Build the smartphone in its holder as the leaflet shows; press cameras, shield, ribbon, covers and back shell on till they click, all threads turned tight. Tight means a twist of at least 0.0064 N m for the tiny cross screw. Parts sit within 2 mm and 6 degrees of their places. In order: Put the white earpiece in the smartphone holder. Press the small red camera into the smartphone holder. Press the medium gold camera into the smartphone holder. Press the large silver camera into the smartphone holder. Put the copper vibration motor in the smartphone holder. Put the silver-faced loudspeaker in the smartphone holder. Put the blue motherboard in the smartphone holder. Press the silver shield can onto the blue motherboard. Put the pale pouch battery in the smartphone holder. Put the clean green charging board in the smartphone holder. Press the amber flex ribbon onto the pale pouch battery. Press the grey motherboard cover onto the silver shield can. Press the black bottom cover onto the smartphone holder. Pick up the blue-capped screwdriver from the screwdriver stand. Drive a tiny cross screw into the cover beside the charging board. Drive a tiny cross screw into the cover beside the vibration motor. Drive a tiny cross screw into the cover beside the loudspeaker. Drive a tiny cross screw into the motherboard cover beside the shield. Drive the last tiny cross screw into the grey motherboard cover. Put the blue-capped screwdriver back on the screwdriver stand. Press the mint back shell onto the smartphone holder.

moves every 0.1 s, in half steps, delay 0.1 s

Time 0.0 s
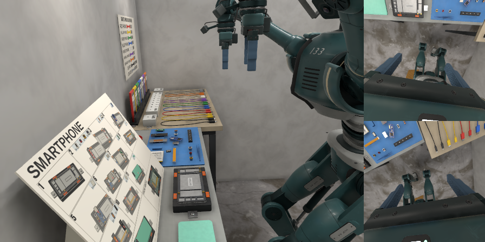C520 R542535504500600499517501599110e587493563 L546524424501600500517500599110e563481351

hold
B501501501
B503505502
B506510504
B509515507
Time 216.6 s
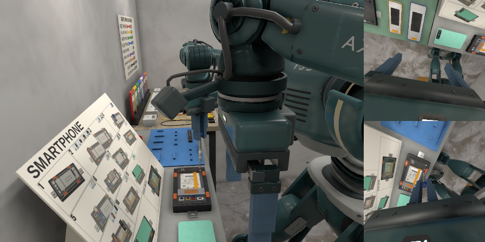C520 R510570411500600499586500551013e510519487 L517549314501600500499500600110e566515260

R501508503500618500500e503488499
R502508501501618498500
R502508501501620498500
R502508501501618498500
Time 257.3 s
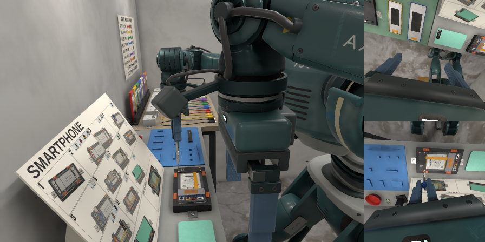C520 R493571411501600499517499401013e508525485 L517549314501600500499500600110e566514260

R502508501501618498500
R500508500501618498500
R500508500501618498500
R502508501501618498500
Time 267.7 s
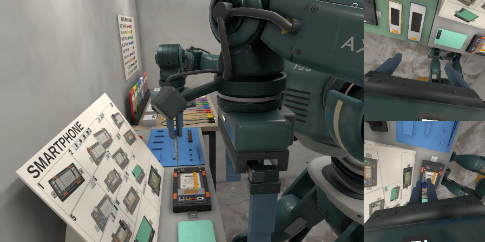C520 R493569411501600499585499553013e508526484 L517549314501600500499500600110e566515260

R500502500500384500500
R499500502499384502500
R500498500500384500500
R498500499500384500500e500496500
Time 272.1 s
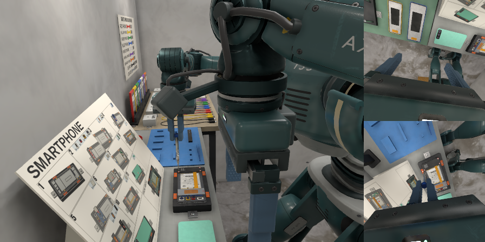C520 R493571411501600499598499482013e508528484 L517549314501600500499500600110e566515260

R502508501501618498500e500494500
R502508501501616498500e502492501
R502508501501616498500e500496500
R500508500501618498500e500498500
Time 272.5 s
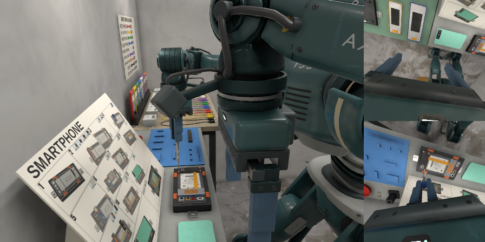C520 R493571411501600499538499408013e508526485 L517549314501600500499500600110e566515260

R500508500500618500500e500496500
R500508500501618498500e501500503
R500508500501616498500e500498500
R500508500501618498500e500498500
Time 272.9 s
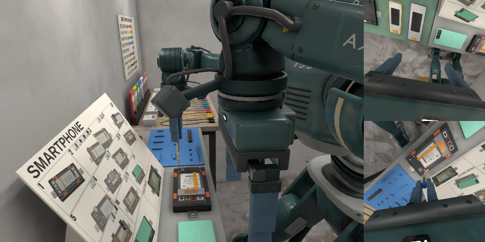C520 R493571411501600499452500412013e508525485 L517549314501600500499500600110e566514260

R502508501501618498500e502492501
R502506501500608500500e502492501
R500502500500568500500
R498496499501524498500
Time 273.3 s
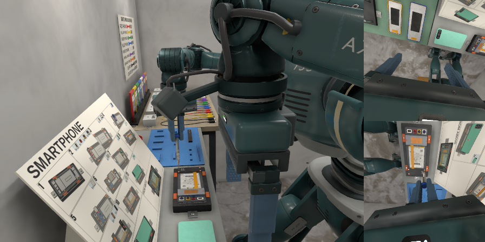C520 R493571411501600499404501471013e509523485 L517549314501600500499500600110e566515260

R498490499
R500484500
R500488500
hold
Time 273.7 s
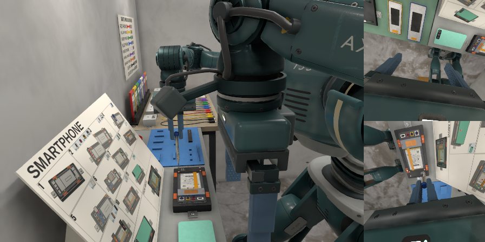C520 R493569411502600500400501490013e509522484 L517549314501600500499500600110e566515260

hold
R500500500
R500500500500492500500
R500500500500454500500
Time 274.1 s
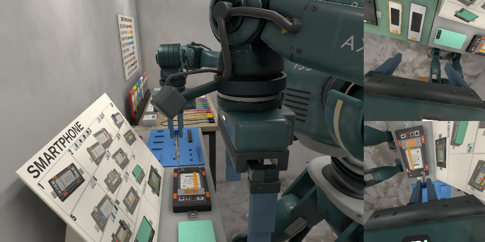C520 R493569411501600500401501490013e509522484 L517549314501600500499500600110e566515260

R500500500499414502500
R500500500499396502500
R499500502500392500500
R500500500500392500500
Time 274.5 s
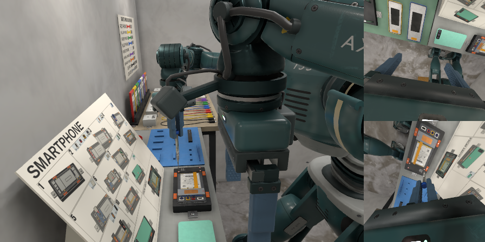C520 R493568411501600499427500432013e508523484 L517549314501600500499500600110e566515260

R498500499500392500500
R500500500500392500500
R500500500499392502500
R500500500499390502500
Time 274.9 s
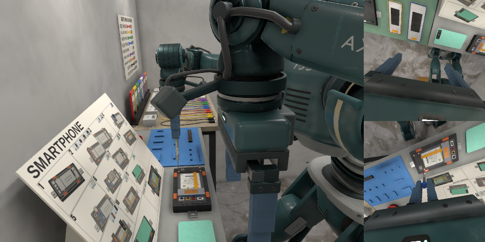C520 R493568411501600500490500401013e508525484 L517549314501600500499500600110e566515260

R500500500500392500500
R498502499500392500500
R498500499500392500500
R500500500500390500500e500500500
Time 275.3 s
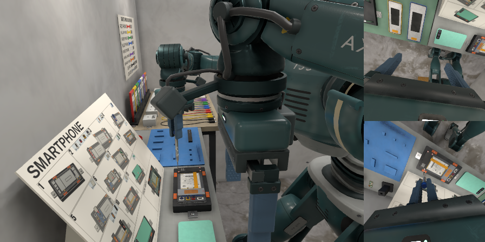C520 R493569411501600499574499433013e508527484 L517549314501600500499500600110e566515260

R500500500500390500500
R499500502500392500500
R499500502498394499500
R500500500498392499500
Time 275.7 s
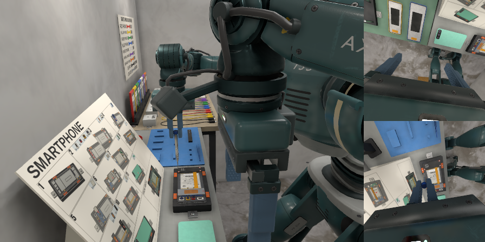C520 R493569411501600499600499510013e508527484 L517549314501600500499500600110e566515260

R500500500500392500500e500498500
R498500499499392502500e502478501
R498500499499392502500
R500500500500392500500
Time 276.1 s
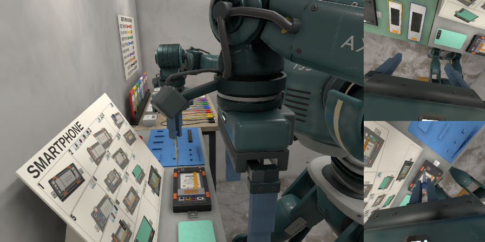C520 R493569411501600499560500580013e508526484 L517549314501600500499500600110e566515260

R500500500500392500500
R500500500500390500500e500498500
R500500500500392500500
R500502500500392500500
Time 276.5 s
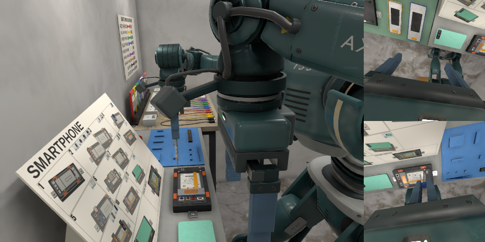C520 R493569411501600499481501598013e508526484 L517549314501600500499500600110e566515260

R500506500500392500500
R500508500499392502500
R500508500499400502500
R502506501500438500500
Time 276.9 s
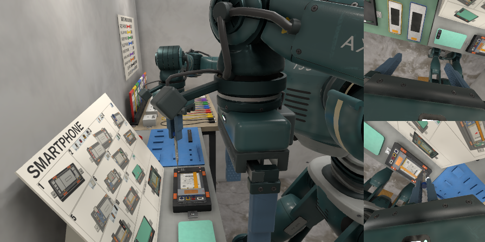C520 R493570411501600499416502554013e508528484 L517549314501600500499500600110e566515260

R503504499500478500500
R503502499500496500500
R502502501
R502504501
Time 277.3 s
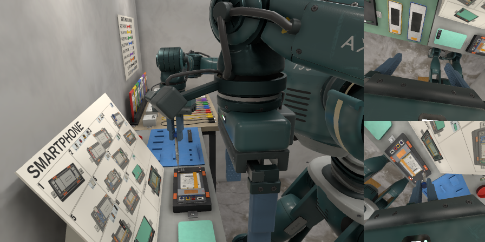C520 R493571411501600499407501537013e508529484 L517549314501600500499500600110e566515260

hold
hold
R500506500
R502508501500506500500
R502510501500546500500
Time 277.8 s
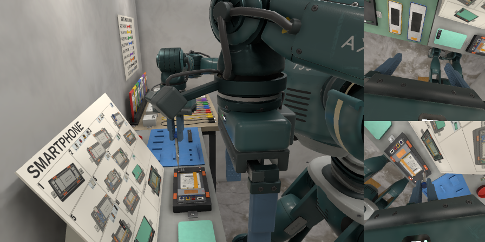C520 R493571411501600499407501537013e508529484 L517549314501600500499500600110e566515260

R502510501501590498500
R502510501501608498500
R502510501501612498500e500496504
R502510501499610497500
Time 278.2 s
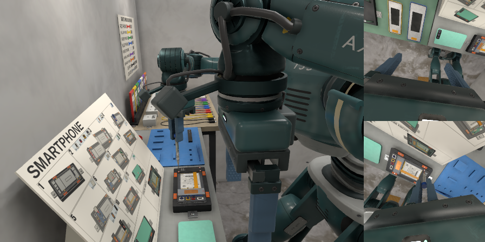C520 R493571411500600499441501581013e508529484 L517549314501600500499500600110e566515260

R500510500499612497500
R500510500501612498500
R500510500501612498500
R502510501499612497500
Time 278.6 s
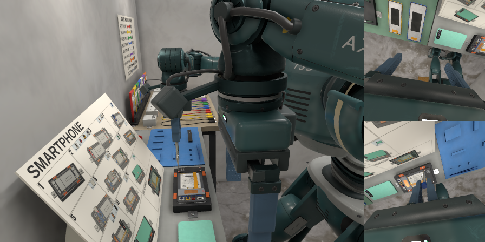C520 R493571411501600499511501599013e508528484 L517549314501600500499500600110e566515260

R502510501499612497500
R502510501501612498500
R502508501501612498500e500496500
R502508501501612498500e502492501 Le503496499
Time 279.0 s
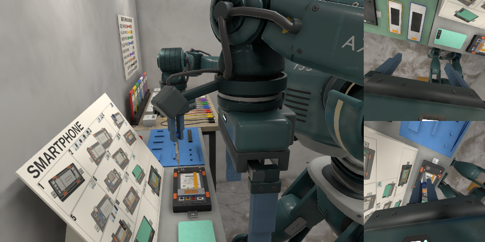C520 R493571411501600499582500558013e508528484 L517549314501600500499500600110e566515260

R500508500501612498500
R500508500501612498500
R500508500501612498500
R502508501501614498500
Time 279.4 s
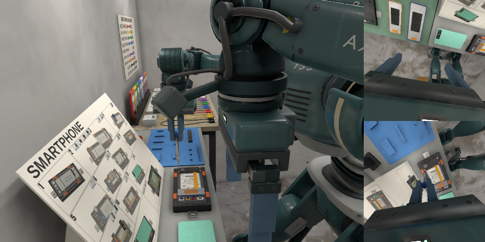C520 R493571411501600499595499467013e508526485 L517549314501600500499500600110e566514260

R502508501501614498500
R502508501501612498500
R502508501501610498500
R502508501501612498500e502490501
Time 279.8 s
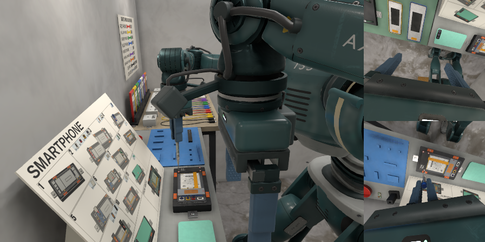C520 R494571411501600499547499412013e508525485 L517549314501600500499500600110e566514260

R500508500501612498500
R499508502501612498500
R499508502501612498500
R502508501500612500500
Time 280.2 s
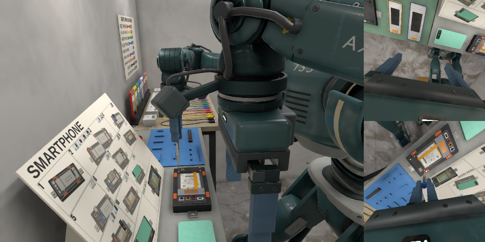C520 R493571411501600499455500411013e509523485 L517549314501600500499500600110e566515261

R502508501501606498500
R500504500501564498500
R498498499501522498500
R500490500
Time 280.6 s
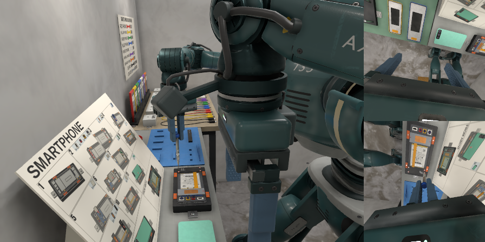C520 R493571411501600499408500460013e509522485 L517549314501600500499500600110e566515261

R500484500
hold
hold
R500500500
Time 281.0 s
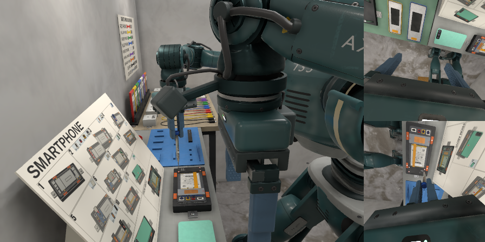C520 R493569411501600499408501462013e509521485 L517549314501600500499500600110e566515261

hold
R500500500500494500500
R500500500500454500500
R498500499500410500500
R498500499499394502500
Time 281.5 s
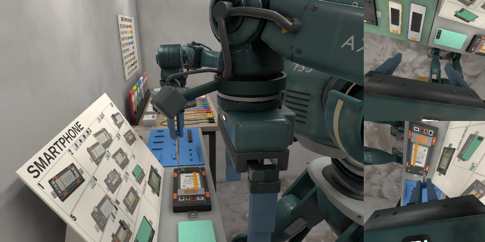C520 R493569411501600500415501448013e509521485 L517549314501600500499500600110e566515261

R500500500499390502500
R499500502500390500500
R500500500500390500500e500500500
R498500499498388499500
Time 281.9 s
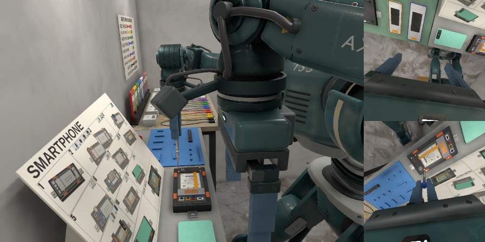C520 R493569411501600499470500404013e508524484 L517549314501600500499500600110e566515261

R500500500500390500500
R500500500499390502500
R500500500499390502500
R500500500500390500500
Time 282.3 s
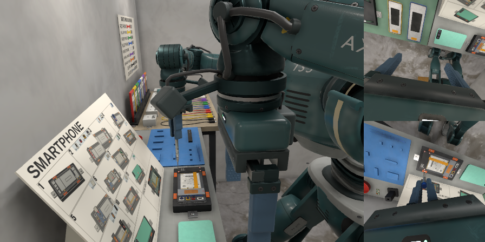C520 R493569411501600499552499415013e508525484 L517549314501600500499500600110e566515261

R498500499500388500500
R498500499500390500500
R500500500500392500500e500498500
R500500500500390500500
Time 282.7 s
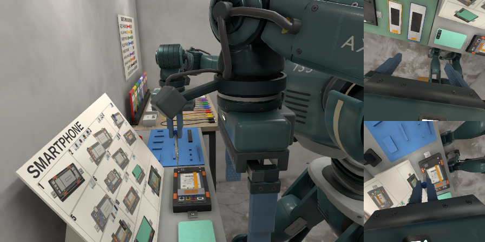C520 R493569411501600499600499494013e508527484 L517549314501600500499500600110e566515261

R500500500500388500500
R500500500498388499500
R497500501498390499500
R497500501500390500500
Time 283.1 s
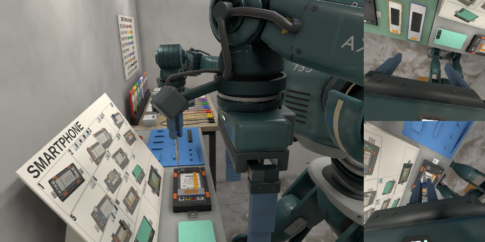C520 R493569411501600499571500570013e508527484 L517549314501600500499500600110e566515261

R500500500499390502500
R501500498499390502500e502480504
R500500500500390500500
R500502500500390500500e500494500
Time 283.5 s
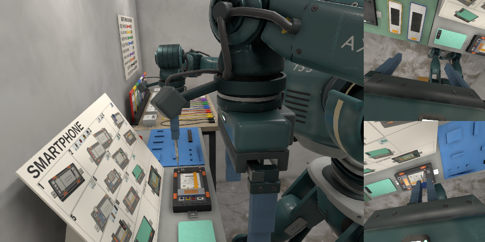C520 R493569411501600499494501600013e508527484 L517549314501600500499500600110e566514260

R500508500500388500500
R500508500499388502500
R500506500499398502500
R500504500500438500500
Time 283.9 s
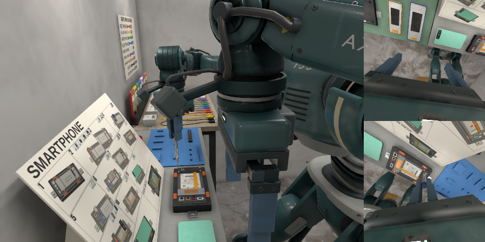C520 R493570411502600499428502570013e508527484 L517549314501600500499500600110e566514260

R503504499500478500500
hold
R503502499
R502502501
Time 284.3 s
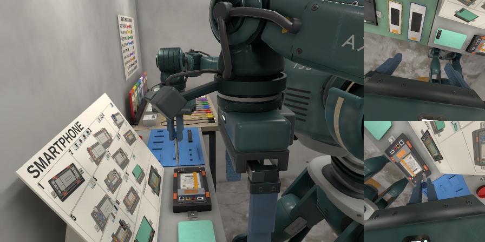C520 R493571411501600499407501537013e508528484 L517549314501600500499500600110e566514260

R500502500
R500502500
hold
hold
R497498501
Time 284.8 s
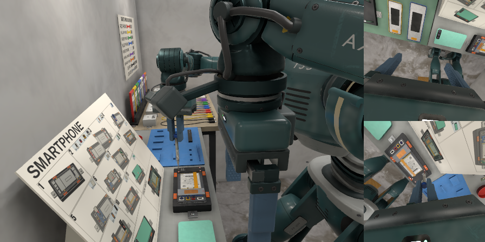C520 R493571411501600499407501537013e508528484 L517549314501600500499500600110e566514260

R496494500
R498496499
R503500499
R504502500
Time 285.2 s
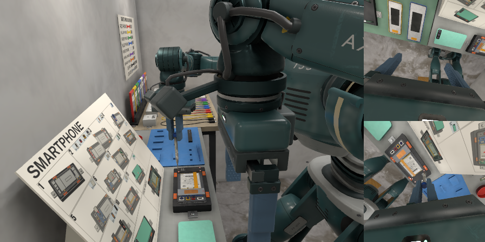C520 R493570411501600499407502537013e508528484 L517549314501600500499500600110e566514260

R502504501
hold
R500502500
hold
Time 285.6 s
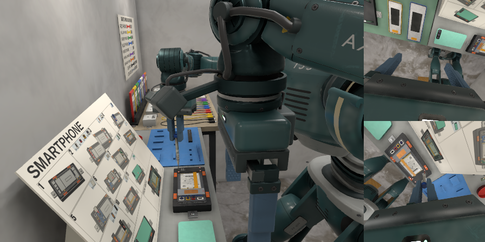C520 R493571411501600499407501537013e508528484 L517549314501600500499500600110e566514260

hold
R500504500
R502508501500506500500
R502508501500548500500
R501508503501592498500e502494504 Le499500502
R501508503501610498500
